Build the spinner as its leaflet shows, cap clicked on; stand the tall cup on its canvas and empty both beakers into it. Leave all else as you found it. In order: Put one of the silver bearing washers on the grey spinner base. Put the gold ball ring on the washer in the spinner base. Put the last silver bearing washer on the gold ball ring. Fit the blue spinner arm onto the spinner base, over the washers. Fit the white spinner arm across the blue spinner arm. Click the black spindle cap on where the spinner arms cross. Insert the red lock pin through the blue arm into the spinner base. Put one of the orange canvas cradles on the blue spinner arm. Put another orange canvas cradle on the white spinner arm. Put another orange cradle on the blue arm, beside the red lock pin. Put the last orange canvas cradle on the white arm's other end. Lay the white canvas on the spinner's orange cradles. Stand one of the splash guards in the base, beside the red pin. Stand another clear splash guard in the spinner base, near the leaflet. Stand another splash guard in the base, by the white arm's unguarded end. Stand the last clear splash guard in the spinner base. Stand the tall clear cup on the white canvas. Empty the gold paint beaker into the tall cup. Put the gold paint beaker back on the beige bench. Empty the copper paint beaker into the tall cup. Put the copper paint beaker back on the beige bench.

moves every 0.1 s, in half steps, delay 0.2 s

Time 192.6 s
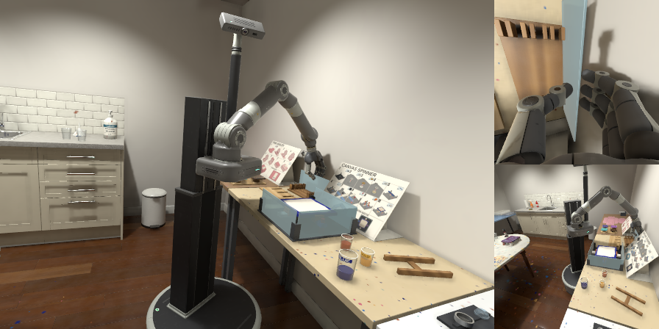C511 R621593686532594516584465542013t500481676i530517678m500517678r470517678e536472623

R495496496494500515500
hold
hold
Rt500504500i500496500m500495500r500497500
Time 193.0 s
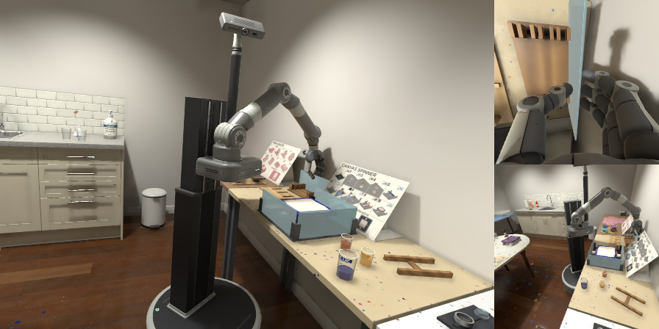C511 R620592685523597512587474543013t500481676i530517678m500517678r470517678e539474622

Rt500505500i500495500r500496500
Rt500505500m500495500r500496500
Rt500505500i500495500m500494500r500496500
Rt500505500i500495500m500494500r500496500
